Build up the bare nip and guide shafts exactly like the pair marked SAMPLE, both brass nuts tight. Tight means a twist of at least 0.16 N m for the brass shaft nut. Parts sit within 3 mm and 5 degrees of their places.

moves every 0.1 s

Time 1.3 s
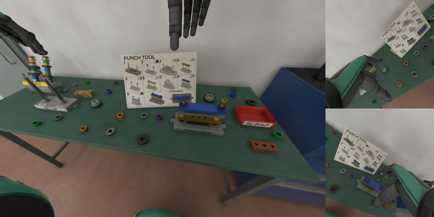C543 R508510315500600500524500597096t515488623i521606624m504606625r487607622l472604602e578485256 L403520324501600500478500403096t515512623i521394624m504394625r487393622l472396602e374533249 E513533

hold
hold
Li501500500r500511501l500502501
Li502500500m501500500r500542494l502524507
Li502500500m502500500r502563467l506554496
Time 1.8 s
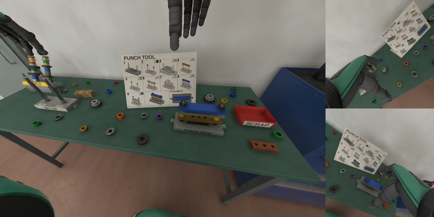C543 R508510315500600500524500597096t515488623i521606624m504606625r487607622l472604602e578485256 L403520324501600500478500403096t515512623i523395624m505394625r487424620l473412608e374533249 E513533

Lr503550448l507560468
Ll505537455
Ll501511465
Ll500500486
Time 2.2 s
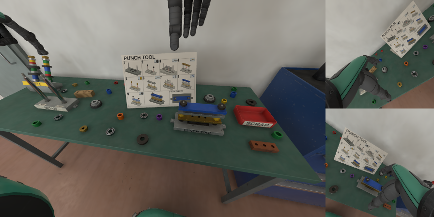C543 R508510315500600500524500597096t515488623i521606624m504606625r487607622l472604602e578485256 L403520324501600500478500403096t515512623i523394624m506394625r490461571l478462564e374533249 E513533

Lr500499495l500499494
Rm500498500
Ri498500500m500481499r500489501l500498501 Lr500500498
Ri496500500m500456485r500458494l502476507 Lr500500499
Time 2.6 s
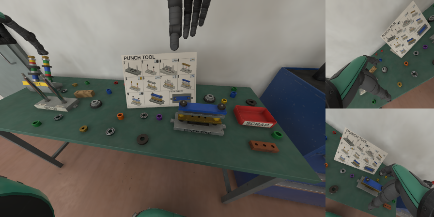C543 R508510315500600500524500597096t515488623i520606624m504593625r487599622l472602603e578485256 L403520324501600500478500403096t515512623i523394624m506394625r490460567l479461560e374533249 E513533

Ri495500500m502445462r502437467l506446496
Rm502460457r503450448l507440468
Ri498500500m502483470l505463455
Rr501497480l501490465
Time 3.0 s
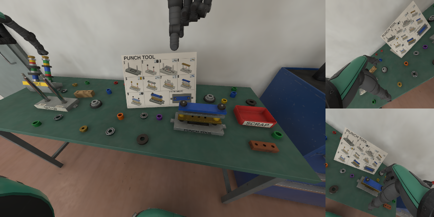C543 R508510315500600500524500597071t515488623i516605624m506544580r490539572l479538570e578485256 L403520324501600500478500403096t515512623i523394624m506394625r490460566l479461560e374533249 E513533

Rm500499494l500500486
Rm500500495r500501495l500501494
B502501500
Rr500500498 B508503500
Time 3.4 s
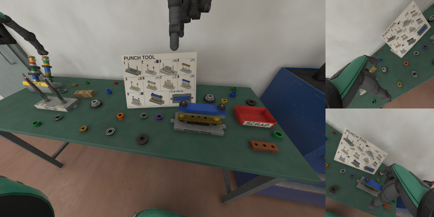C543 R508510315500600500524500597072t515488623i515605624m506543574r490540567l478539560e578485257 L403519324501600500478500403096t515512623i523394624m506394625r490460566l479461560e374533249 E513533

Rr500500499 B515507500
B523511500
B529514500
B535516500
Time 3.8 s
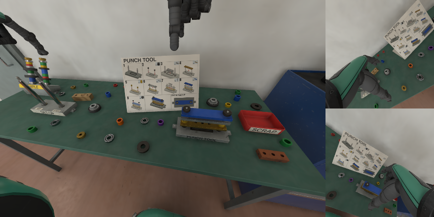C543 R508510315500600500524500597072t515488623i515605624m506543574r490540566l479539560e579485255 L403520324501600500478500403096t515512623i523394624m506394625r490460566l479461560e374533247 E513533

B538517500
B540518500
B540519500
B539518500
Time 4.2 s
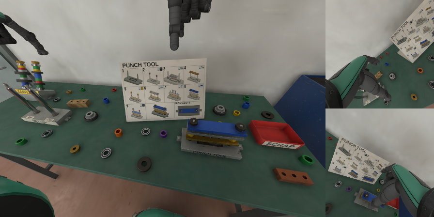C543 R508510315500600500524500597072t515488623i515606624m506543574r490540566l479539560e578485254 L403520324501600500478500403096t515512623i523394624m506394625r490460566l479461560e374533247 E513533

B536517500
B532515500
R501499498 B527512500
B520509500
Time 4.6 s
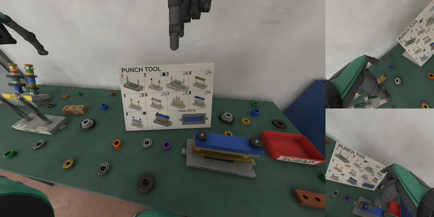C543 R508510315500600500524500597072t515488623i515606624m506543574r490540566l479539560e579485255 L403520324501600500478500403096t515512623i523394624m506394625r490460566l479461560e374533247 E513533

B512506500
hold
L500498496
hold
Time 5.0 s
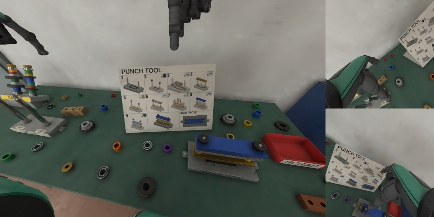C543 R508510315500600500524500597072t515488623i515606624m506543574r490540566l479539560e578485256 L403520324501600500478500403096t515512623i523394624m506394625r490460566l479461560e374533249 E513533

hold
hold
hold
hold
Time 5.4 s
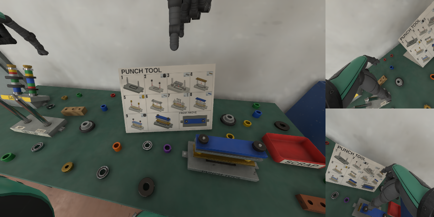C543 R508510315500600500524500597072t515488623i515606624m506543574r490540566l479539560e578485256 L403520324501600500478500403096t515512623i523394624m506394625r490460566l479461560e374533249 E513533

hold
hold
R501500500
R506501504499499502500
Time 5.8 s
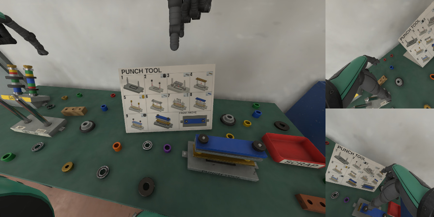C543 R509510315500600500523500597072t515488623i515606624m506543574r490540566l479539560e578485257 L403520324501600500478500403096t515512623i523394624m506394625r490460566l479461560e374533249 E513533

R515503509496499505500e514513505
R526506514494498508500e523523508
R537511520493498510500e530532509
R547518524493499511500e536540506
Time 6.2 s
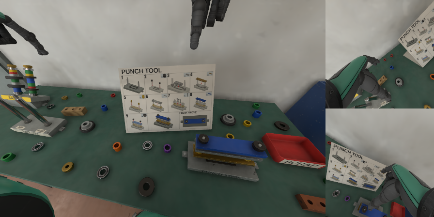C543 R518513320490599493521509597072t515488623i515606624m506543574r490540566l479539560e587494259 L403520324501600500478500403096t515512623i523394624m506394625r490460566l479461560e374533249 E513533

R557525525492500512500e539545501
R565532523492501512500e539548496
R571538520493502511500e539549490
R572543515494503510500e534547485
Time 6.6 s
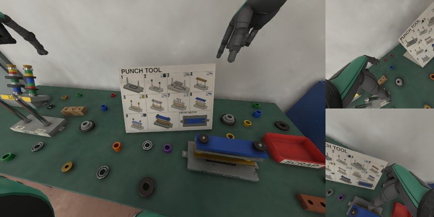C543 R547528330471594481519525595072t515488623i515606624m506543574r490540566l479539560e603513257 L403519324501600500478500403096t515512623i523394624m506394625r490460566l479461560e374533249 E513533

R569544508494504508500e530543480
R561540502495504505500e523535480
R550535499496504503500e517527482
R536525497497503501500e511517487
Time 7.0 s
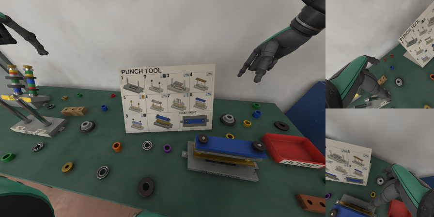C543 R571545331463590477522533592072t515488623i515606624m506543574r490540566l479539560e613529249 L403520324501600500478500403096t515512623i523394624m506394625r490460566l479461560e373533249 E513533

R521516497498502500500
R508506499
hold
hold
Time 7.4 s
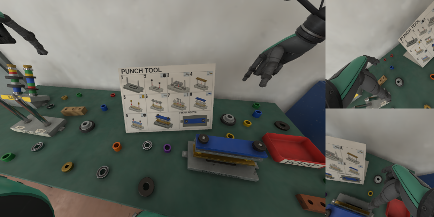C543 R575547330463590476523534591072t515488623i515606624m506543574r490540566l479539560e615531247 L403519324501600500478500403096t515512623i523394624m506394625r490460566l479461560e374533249 E513533

hold
hold
R500501501
R500503505502500501500e499506502
R499507510504499502500e498514503
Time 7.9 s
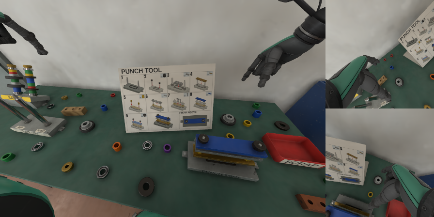C543 R575548332462590478523533592072t515488623i515606624m506543574r490540566l479539560e615532247 L403520324501600500478500403096t515512623i523394624m506394625r490460566l479461560e374533249 E513533

R499511516506499503500e496519506
R500515520509499503500e496524505
R502519523510500504500e495530503
R506523524511501504500e494534502
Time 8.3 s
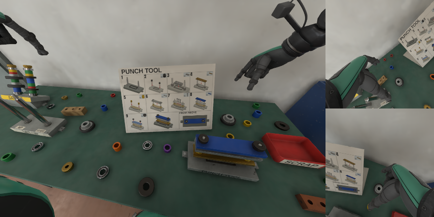C543 R575554339459590486520524595072t515488623i515606624m506543574r490540566l479539560e613542250 L403520324501600500478500403096t515512623i523394624m506394625r490460566l479461560e374533249 E513533

R511527524512503505500e493538499
R516531522511504504500e492541495
R522533519511506503500e491540492
R527536514510508503500e491539489
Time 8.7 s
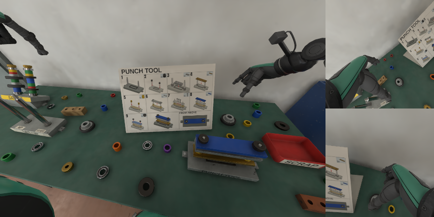C543 R581566349453588503525510596072t515488623i515606624m506543574r490540566l479539560e610558248 L403520324501600500478500403096t515512623i523394624m506394625r490460566l479461560e374533249 E513533

R529537509508508502500e491536486
R530536505506508501500e491531486
R527532501504508500500e492526487
R523526499503507499500e494520489
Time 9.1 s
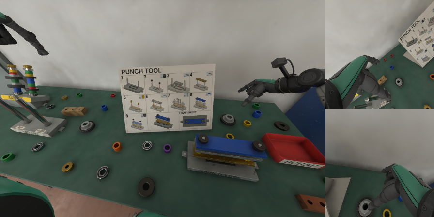C543 R594583352453586517536501593072t515488623i515606624m506543574r490540566l479539560e606572243 L403520324501600500478500403096t515512623i523394624m506394625r490460566l479461560e373533249 E513533

R515518498502505499500e496513492
R508508499e498506496
R502503499
hold
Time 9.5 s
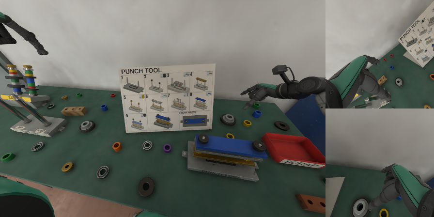C543 R597586352454587520539500592072t515488623i515606624m506543574r490540566l479539560e605575240 L403520324501600500478500403096t515512623i523394624m506394625r490460566l479461560e374533249 E513533

hold
R505500502500502500500t500502501i500498501 L492512497500497500500t500498501i500505501m500502500
R512501504500505500500t500507502i500493502 L484525495500493500500t500493501i500511501m500508500
R518503506500507500500t500512501i500488501 L477536492500490500500t500489501i500514501m500512500
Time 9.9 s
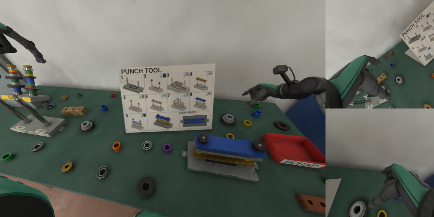C543 R600587353455587521542500591067t515490624i515602625m506543574r490540566l479539560e605575241 L399525323501600500482500402095t515509624i523401625m506397625r490460566l479461560e373536245 E513533

R522503508500509500500t500513500i500489500 L473542491500488500500t500488501i501512500m500512500
R525505510500510500500t500509500i500492499 L471545490500487500500t500488500i501511500m500512500
R526506511500510500500i499491499 L471545491500487500500t500488500i500504500m500512500e504527467
R526506511500511500500i499488500 L471545491500487500500t500495500i500505500m500505500e506529470
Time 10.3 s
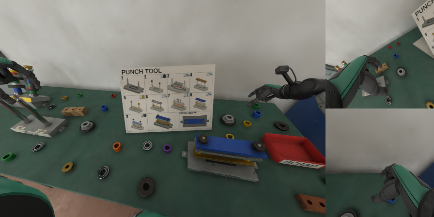C542 R611590358458586528555500583045t515504626i515586625m506543574r490540566l479539560e604574243 L386546320501600500503500400062t515492624i524415626m506415625r490460566l479461560e373547231 E513533

R527504510500511499500t500502498i500493500 L472545491501487500500t500495500m501505500e508526470
R527508509499511500500t500508499i500494500 L472547490500487500500t500496500m500502500e510524471
R528502511501511500500t500510500 L472543491500487501500t501484499i499507500m500508499r500500498l500500498e510516472
R526505510500511500500t500503500i500495500 L471545491500487501500t500499500i500501500m500501500r499500500l501500500
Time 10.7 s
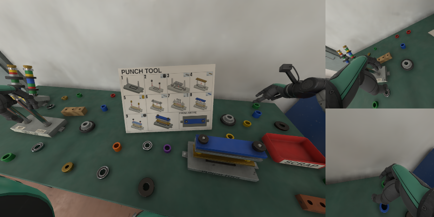C543 R623591362463586534568500573034t515512624i515578625m506543574r490540566l479539560e604571247 L374565315500600500522500402047t516482624i523421626m506420625r490460565l478461559e377555218 E513533

R525508510500510499500t501518498i502479496m500500498r500500498l500500498 L470546490500487500500i500499500r500500501
R523508510500509499500t500503500i501500500m500501500r499500500l501500500 L471544491500487500500r500500501l500500501e513521483
R518513507500508500500t500502500i500502501m500500501r500500501 L471545491500487500500e514523487
R511513504500506500500i499511502r500500501l500500501 L472546492501488501500e513517486
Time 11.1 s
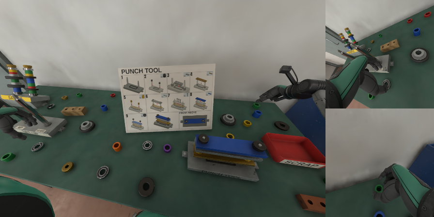C543 R631595365467587537576501565025t515518624i516573625m506544574r490540566l479539559e602568251 L363582311501600500538500407055t515488625i524418626m506418625r490460566l479461560e382563210 E513533

R506510502t500498500 L474545492500489501500
R502505500t500499500 L481538493500491500500
R500502500 L490529496500495500500
L496516499
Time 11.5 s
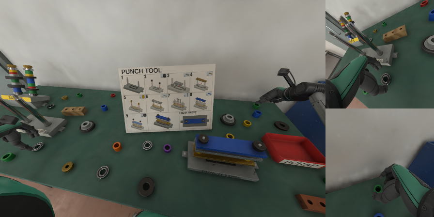C543 R633598366468587538577501563029t515516624i515577626m506543575r490540566l478539560e601569252 L355599309500600500549500413055t515489625i524418626m506418625r490460566l478461560e385567207 E513533

L499505500
hold
hold
hold
L499509498500499500500t500497500i500502500m500503500
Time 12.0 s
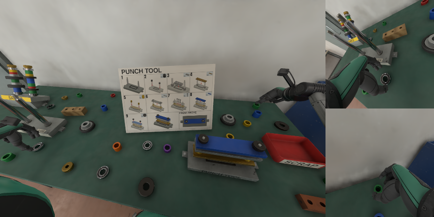C543 R633598366468587538577500563029t515516624i515577626m506543575r490540566l478539560e601569252 L355600309500600500549500413055t515489625i524418626m506418625r490460566l478461560e386567207 E513533

L498518497t500493500i500503500r500500499
L499521498t500498500i500502500m500502500r500499500
L500517500t500493499i500504499m500503499r500500499l500500499
L500510500t500502500i500500499m500500499r500500501l501500500
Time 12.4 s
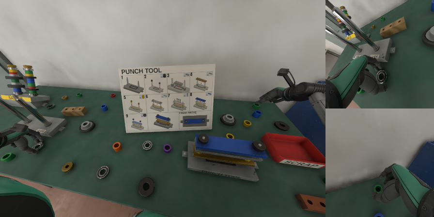C543 R633598366468587538577500563029t515516624i515577626m506543575r490540566l478539560e601569252 L355608308500600500550500413045t515482624i524422625m506422625r490460566l478461559e387569206 E513533

Li500499500m500499500r500500501
Lr500500501
Lt500504500
Lt500499500i500503500m500502500r500500499
L500500499t500496500i500505500m500505500
L500499499i500505500
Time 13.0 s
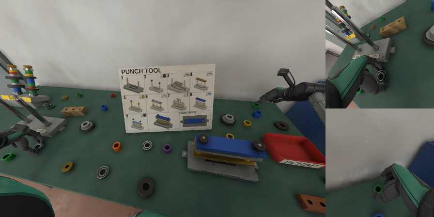C543 R633598366468587538577500563029t515516624i515577626m506543575r490540566l478539560e601569252 L354608308500600500550500413045t515483624i524423625m506423625r490460566l479461560e387569206 E513533

Lt500496500i500505500m500505500
Lt500496500i500505500m500504500
Li500505500m500505500
L500499500t499500500i500501500m501500500
Lt500491498i499503499m500503499r500500499l500500499
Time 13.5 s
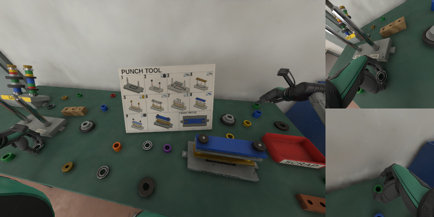C543 R633598366468587538577500563029t515516624i515577626m506543575r490540566l478539560e601569252 L354608308500600500550500413037t515480625i524428626m506428625r490460566l479461560e387569205 E513533

Lt501482496i499507498m500507498r500500497l500500497
Lt502477494i499511498m499510497
L500497500i499511498r500500497l501500497
L499487500t502478494i499513497m499512496r500500497
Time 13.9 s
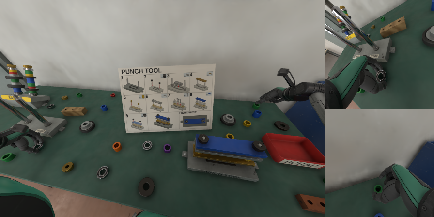C543 R633598366468587538577500563029t515516624i515577626m506543575r490540566l478539560e601569252 L354608308500600500550500413034t515477624i524428625m506428625r490460563l479461557e387569205 E513533

L498474502r500500497l501499498
L494463507500501500500r500500497l500500498e489489510
L490456512r500500497l500500498e485485516
L487453515500501500500e483483523
